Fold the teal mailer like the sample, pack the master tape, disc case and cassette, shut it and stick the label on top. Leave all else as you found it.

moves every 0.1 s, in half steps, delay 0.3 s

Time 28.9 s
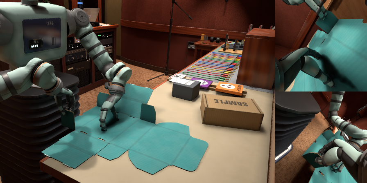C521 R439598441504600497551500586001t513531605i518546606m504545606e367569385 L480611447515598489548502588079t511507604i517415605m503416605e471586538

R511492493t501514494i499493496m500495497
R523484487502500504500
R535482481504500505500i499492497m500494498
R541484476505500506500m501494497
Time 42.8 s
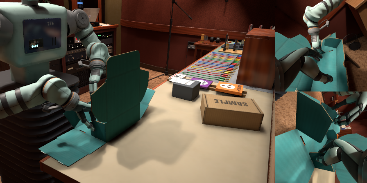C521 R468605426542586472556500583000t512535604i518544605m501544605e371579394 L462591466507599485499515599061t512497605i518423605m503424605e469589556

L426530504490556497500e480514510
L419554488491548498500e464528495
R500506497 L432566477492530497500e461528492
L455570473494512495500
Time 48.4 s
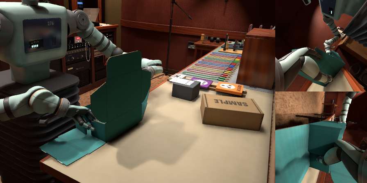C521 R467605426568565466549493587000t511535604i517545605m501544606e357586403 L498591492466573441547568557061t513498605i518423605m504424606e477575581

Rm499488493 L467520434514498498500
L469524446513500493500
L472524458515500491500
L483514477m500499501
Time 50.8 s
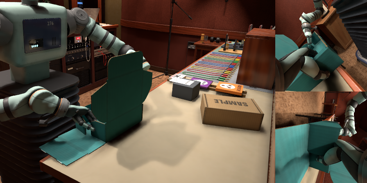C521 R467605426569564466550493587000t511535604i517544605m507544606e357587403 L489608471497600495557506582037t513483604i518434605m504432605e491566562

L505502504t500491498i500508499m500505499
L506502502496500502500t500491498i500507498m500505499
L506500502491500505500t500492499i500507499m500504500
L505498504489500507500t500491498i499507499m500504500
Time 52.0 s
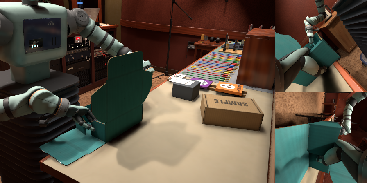C521 R467605426569564466550493587000t511535604i517544605m507544606e357586403 L491609474487598483556522580006t513468602i517450603m504448603e487570566

Lt501483493i499510496m500504499
L498498499500500500500t501482493i499511496m500505499
L498500499501500498500t501483493
L498500499505500496500t500486495i500509497m500504499
L497502498511500493500t500488495i500508497m500503498
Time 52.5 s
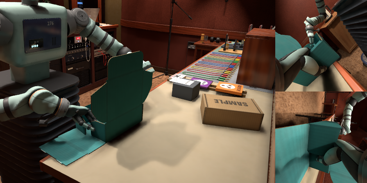C521 R467605426569564466550493587000t511535604i517544605m507544606e357587403 L491609474487598483556522580004t513467603i517451604m504450604e487570566

L497502498511500493500t500489496i500507498m500503499
Lt500490496i499506498
Lt500491497m500502499
Li500505498
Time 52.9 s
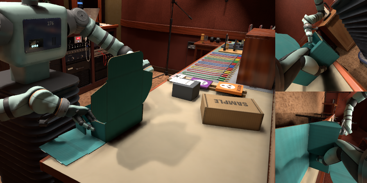C521 R467605426569564466550493587000t511535604i517544605m507544606e357586403 L491609474492599488556514581005t513467603i518451604m504449604e488568565

hold
Lt501483493i500510496m500505498
L498502499499500502500t502476488i499515494m500508497
L500502500495500504500t502475487i499515493
L500500500494500505500i499516493m500508496
L500500500494500505500m501509496
L500500500494500505500
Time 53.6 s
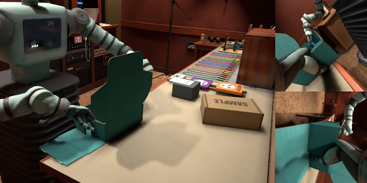C521 R467605426569564466550493587000t511535604i517544605m507544606e357586403 L491609474491599488556515581004t513467603i518451604m503450604e488569565

L497500500495500504500
hold
L497498500499502502500
hold
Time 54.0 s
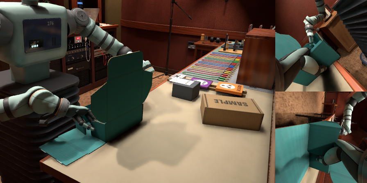C521 R467605426569564466550493587000t511535604i517544605m507544606e357587403 L492609474487598483555521581003t513467603i521452604m504450604e487570566

hold
Rt505527487i499483492m497489494 L498500499t502478489i495513494m499507496
Rt504524488i499485492m497490494 L498502499t501481491i495512495m499507497
R502510497498496499500t504523489i499486493 L497502500499498502500t501482493i497511496m500506497
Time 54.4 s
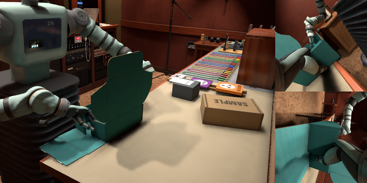C521 R467605426569564466550493587000t511535604i517544605m507544606e357587403 L492609474487598483556522580003t513467603i522452604m504450604e487570566

R505510494498494499500t504522490i499487494m498491495 L494502501499496502500t501484493i499510496
R506510492497492500500t504521491 L494502501497494500500t502485494
R509510492497492500500t504520491m500492495 L492502501497492500500i499509497
R512502491498492499500t504519492i501487494m501491495 L490502503499492502500t502485494m500505497
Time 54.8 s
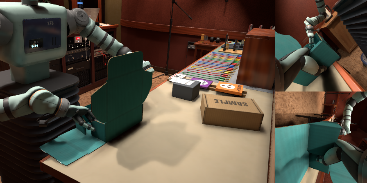C521 R467605426570564467548493588000t511535604i518545605m504544606e358585401 L491609474487598483554522581004t512468603i518451604m504450604e487570566

R510496490500492497500 L492502504500492500500t502486494i500508497
R506496492t504518492 L493508502
R502496497 L494514501
L494516501t502486495m500505498
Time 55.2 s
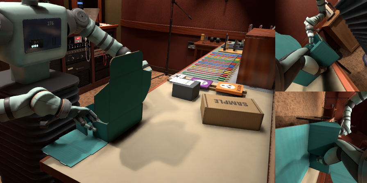C521 R469605424571565472542493590000t510535604i514545605m503545606e360581396 L490609474488598482549522584004t512468603i517451605m504450603e486571569

Ri503488495 L496520502t502485495i500509497m500503500
R499504502 L496524502
R499508502 L496526502
R499510502
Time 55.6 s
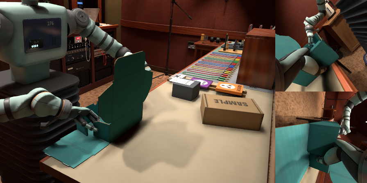C521 R470605424572564472542493591000t510535604i516545605m503545606e360581396 L490610474488598481549522584004t512468603i517451604m503450603e485571569

R499510502
R499510502
hold
hold
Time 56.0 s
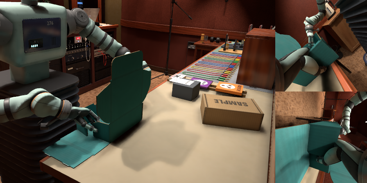C521 R470605424571564472542493590000t510534604i520544605m503544606e360581396 L490610474488598482549522585004t512468603i518451605m504450604e485571569

L497518500t501492497i500504498m500502499
L497512500t500499500i500501500m500501500
L497506500t500501500i500499500m500499500
L497502500t500501500i500498500m500498500
L497500500t500502500i500498500m500497500
L496496502501500498500t500502500i500497500m500497500
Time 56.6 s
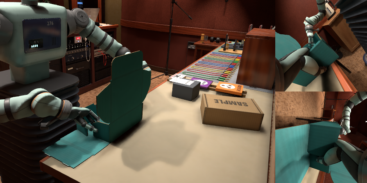C521 R470605424571565472542492590000t510534604i520544605m503544606e361581396 L490610474488598482549522584007t512470604i518450605m503449604e485571569

Rt505519492i497490495m501492496 L496480502513502490500t501510500i500490500m500491500
L496458502523504483500t501515501i500484500m500487501
L498440503525506484500i500488501m500490501
L499430502519504489500i500495500
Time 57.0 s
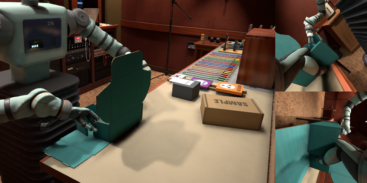C521 R470605424571565472542493590000t510534604i519544605m503544606e360581396 L489608475491599486550517585015t512473604i518446605m503445604e487569569

L502428504511502493500
L504432508
L507458513
L511486519
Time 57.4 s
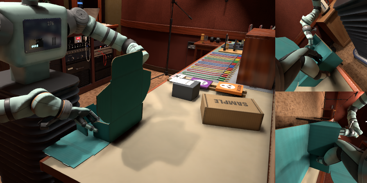C521 R470605424571565472542493590000t510534604i518545605m503544606e360581396 L490594476500600500553500585038t512486605i518435605m503435605e495556566

L507498513
hold
hold
hold
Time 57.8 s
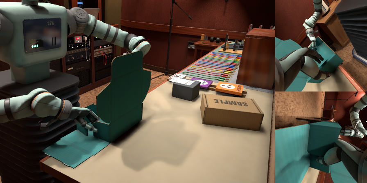C521 R470605424571565472542493590000t510534604i518545605m503544606e360581396 L492589479500600500553500585038t512486605i518435605m503435605e496552568

L504510501
L509520505
L506524505
L502522501500502500500
L502522501i500500501
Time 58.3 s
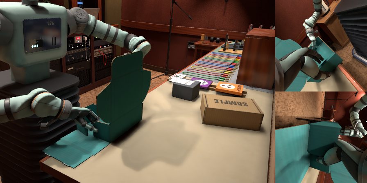C521 R470605424571565472542493590000t510534604i518545605m503544606e360581396 L492591479500600500553500585039t512486605i518435605m503435605e496554569

Rt504518493 Lm500498502
hold
Li500498501
Ri499490496 L502520504m500497503
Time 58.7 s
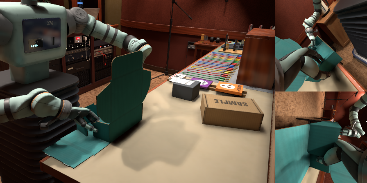C521 R470605424571565472542493590000t510534604i518545605m503544606e361581396 L493592479499600498554502584037t512486605i518436605m504436604e495555569

R499508502499504502500t502509497i499495498m500496498 L502514504t500506500i500491501m500490503
R502508501501512511500t500499500i499500500m500501500 L502502504t500512500i500484500m500482502
R503506502507514520500i500501500 L502486501t500516500i500478499m500477501
R503500500512510530500t501498500i501502500m500501500 L498470496502500497500t501515499i500482498m500473499
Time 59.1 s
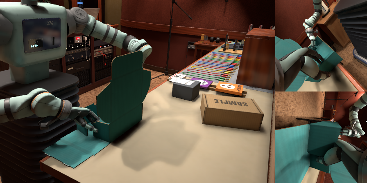C521 R469605424571565472542493590000t510534604i519545605m503544606e361582396 L493592479499600498554502584038t512486605i518436605m504436604e495555569

R504494498514508534500t501498500i501502500m500502500 L492466478499498494500t501510500i500492500m500488499
R503492500513506535500t501497500i500503500m500503500e551478479 L483478457495498491500i500500501m500500499
R500494500511504529500t502492500i500509500m500510499 L477490442493498487500t500502500m500505500
R500494500507502520500t502487500i500515500m500514499 L476496436491496485500
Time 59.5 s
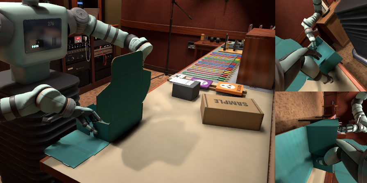C521 R470607424555579472551496586002t509532604i518547605m503546606e368581395 L493588478501600499554500584079t513503604i518413604m504411605e497552567

R500480500504502511500t502483500i500518500m500517499 L478508440490496487500
R499460502t501482500i499519500m500515500 L479520449493498489500
R497438500t501483500i499516500m500516500 L481532463495498494500
R493422499i499509500 L486540476495498496500
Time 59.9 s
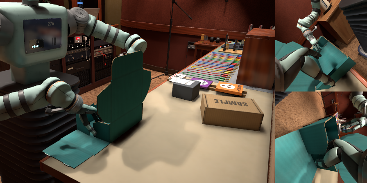C521 R470606424538590476554500584023t511522604i519558605m503558605e375577392 L489587465510599494552500586080t513507604i518414605m504414605e497555557

R465436490514498495500i500504500e468474476 L489544484
R424470474532498492500e396492488 L491546488
R394494461543498487500e351498506 L489546489
R383506458547498485500e342500527 L489542489
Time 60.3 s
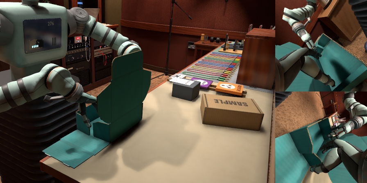C521 R469592424538590478554498584059t512504605i518576605m503575605e374570386 L486595457514599491551501586080t513507604i518414605m504414605e495561552

R386518458545498484500e357506548 L491536493
R392528460542500485500e379514566 L495530496
R405544462532502482500e406528579 L497522500
R417562466521502476500 L499516502
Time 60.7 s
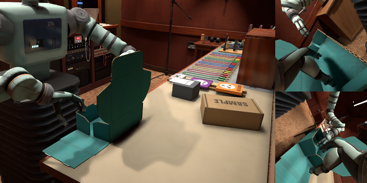C521 R446591416546589507551467580061t512502604i518576605m503576605e341570391 L484605454514599491551501586080t513507604i518414605m504414605e491567550

R425576470514504475500 L500514503
R429582471511504476500 L500514503
R447582474509504479500 L500508503
R472582478505504486500 L500506503
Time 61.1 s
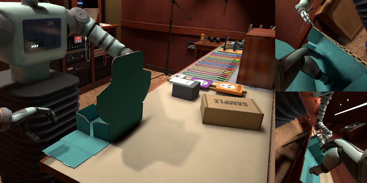C521 R427602409559576525543443570061t512502604i518576605m503576605e325577409 L484610454514598491551501586080t513507604i518414605m504414605e490569549

R501572483502504494500 Lm500501501
R525556487497506498500 Lt501499501i501501500
R540534488494510498500
R545512491492514497500
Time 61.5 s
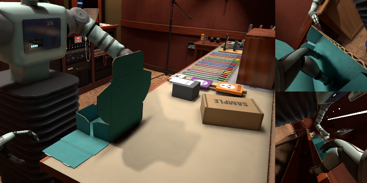C521 R418619403570566528537433565061t512502604i518576605m503576605e328584416 L484611454514598490550501586080t512508604i517414605m503414605e489569549

R534500496494512498500 Lt501498501i501501500
R514498498
R503496500 Li501502500
hold
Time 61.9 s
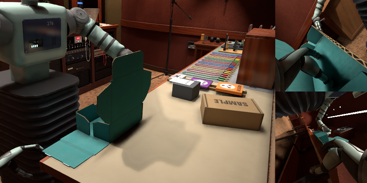C521 R427625401574564521539434564061t512502604i518576605m503576605e335589418 L484611454514598490551502586080t512507604i518414605m504415605e489570549

R500498500500500500500 Lt502497501
hold
R502490501500498500500 Li501502501
R503468502503494502500
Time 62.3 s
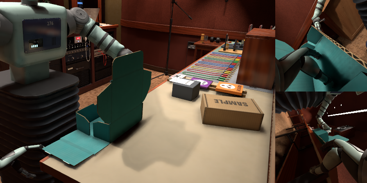C521 R428625400574564519540435564061t512502604i518576605m504576605e335589418 L484611454514598490551502586080t512508604i518414604m504415605e489569549

R508442503506488505500
R517424508509482507500 Lt502497501i500503501
R526416512513478510500m499501500
R534416518513476513500e524464433 Li501503501m500501500
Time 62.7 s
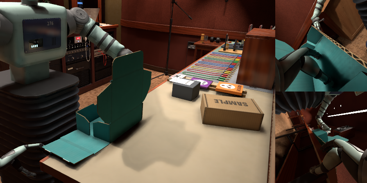C521 R428621400573565523539434564061t512502604i518576605m504576605e334587415 L484611454514598490551502586080t512507604i518414605m504414605e489569549

R542420527515476517500e537464433
R550430536515476517500e552472442
R557440544512478517500 Lt502496500i501503501
R562452550510486520500 Lt502496501
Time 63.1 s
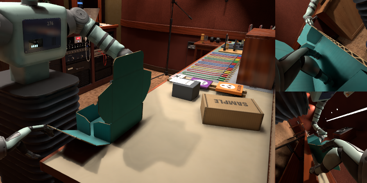C521 R434604404562568540534432565062t512502604i518576605m503576605e339579401 L484611454514598490550502586080t513507604i517414605m503415605e489569549

R564462557506492522500
R565476560501496521500
R564490562497500520500m500501500
R556508558495502516500 Li501504501
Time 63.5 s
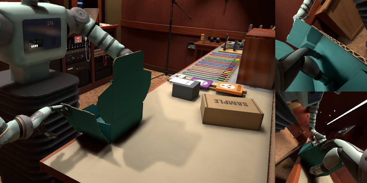C521 R445593413547571552534431563061t512502604i518576605m503576605e350576394 L484611454514598490550501586080t513508604i517414605m503415605e489569549

R547520554493502512500m501500500 Lt502495501
R539522548490500510500
R528520539488500509500 Li502504501m501501500
R513512523491502505500 Lm501501501
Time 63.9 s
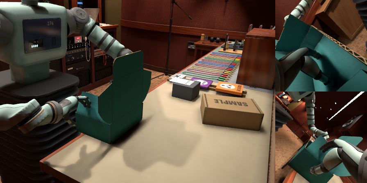C521 R458592425534578552544438565061t512502604i518575605m503577605e363576391 L484611454514598490550501586080t513507604i517414605m503415605e489569549

hold
Lt502495502
Rm499499500
R502500501499498502500t500504500i500496500m500497500
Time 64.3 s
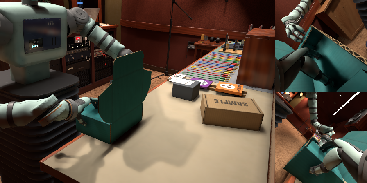C521 R464596433529583547548445569062t512502604i518576605m504577605e370576391 L484611454514598490550501586080t513507604i518414605m504415605e489569549

R503504502495498504500t500505500i500494500m500495500
R505510504488498509500t500501500i500499500m500499500 Lt502495501
R504514505479498514500t500507500i500496500m500498500
R504516505472500516500 Lm500502500
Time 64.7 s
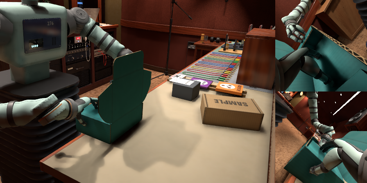C521 R464596433529584546548446569060t513503604i518575605m504577605e371576391 L484611454514598490550502586079t513507604i518415605m503415606e489569550

R504516505472500516500t500508500i500495500m500497500 Li500504502
R502514504476500514500t500508500i500495500m500496500
R500516503480500513500
R502516501483500509500t501507500i500495500m500496500 Lm501501500
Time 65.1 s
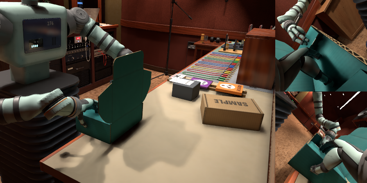C521 R464600433519593531552463577054t513507604i518572605m504575605e376570387 L484611454514598490550501586079t513507604i518415605m503415606e489569550

R500516500484500511500t501507500i500495500
R498516499484500511500
R498516499485500509500t500506500i500496500m500497500 Lt502494502
R497516500485500509500t500506499i500495500m500497500
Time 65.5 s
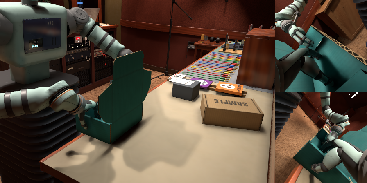C521 R464603433511598517554480581045t513511604i518568605m504570605e380567385 L484611454514598490550501586079t513507604i518415606m503415605e489569549

R497514500485500509500t500506499i499494500m500496500 Lm501501500
R498512499487500507500t500507499i499493500m500496500
R500508497488500506500t500508499i500493499m500496499
R498504496491500505500t500509499i500493499m500496499 Lt502495501
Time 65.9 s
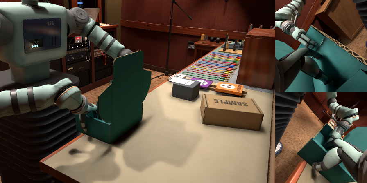C521 R464607432504600506556493583037t513516604i518564605m504567605e383565384 L484611454514598490550501586078t513506605i518415606m504415605e489569549

R499504494498500503500t500510498i500493498m500496499 Li500503501
R501502493504500498500t500510498i500493499m500496500
R499502492509500495500t500510498i500491499m500496500
R498502493511500493500t500511497i499489498m500495499 Lm500501500
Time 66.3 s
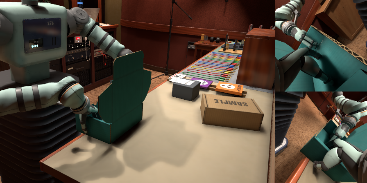C521 R463609431499600499556501583027t513521604i518560605m504562604e385564384 L484611454514598490550501586078t512506605i518415606m504415605e489569549

R496502492515500491500t500511497i499487497m500494498
R497500490519500489500t500512497i499487496m500493498 Lt503496501
R497500490518500486500i499486496 Li501503500m499500500
R497500490517500488500t500512497i499485496 Li501503500
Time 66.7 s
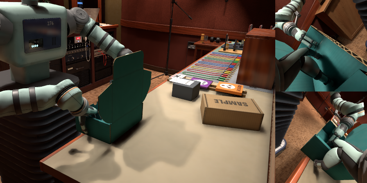C521 R463609430503600506555493583024t514524603i518560605m504561605e381566385 L484611454515598490550501586078t512506604i517415606m504415605e489569549

R498500493511502493500t500512497i499484496m500492498 Li501503500
Rt500513496i500483495m500491497 Li501502499
R500498497501500498500 Lt503496501i501501499
Rt500514495i499483494m500492497 L500508503
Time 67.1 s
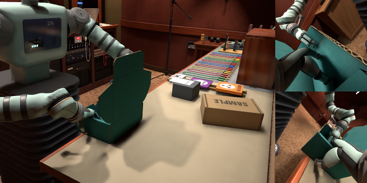C521 R463609429511598518554479581018t513528603i517558605m504559605e376569386 L484611454515598490551501586078t512506604i517416606m503415605e489569549

R500498500t500515495m500493498
Rt500516494i499485494m500493498
R502496501504500498500t500517493i500485494 Li501502501
R502494501513500493500t501518493i500486495m500495499 Lt503496501
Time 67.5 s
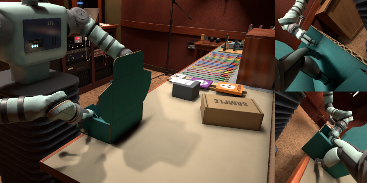C521 R462609429512597519554478581011t513530602i518553604m504554603e376569386 L484611454515598490551501586078t513506604i518415604m503415605e489569549

R502494501515500491500t501519492m500496499
R500494500508500493500t501522491i499487495m500496499 Li501502501
R500496500t502524489
R500496500505500496500t502525488i499487494
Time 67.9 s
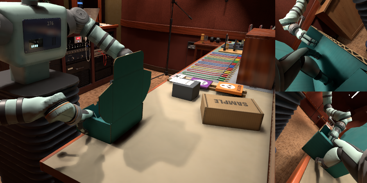C521 R462609429514596524553472580005t513531603i518547603m504549603e374571387 L484611454514598490551501586078t513506604i518415605m503415605e489569549

Lt503497500
R502498501503498500500t501521491i498489495
R503500500495498504500t500519492i498491496m500498499
R504504501492498504500t500517493i499492496m500499499
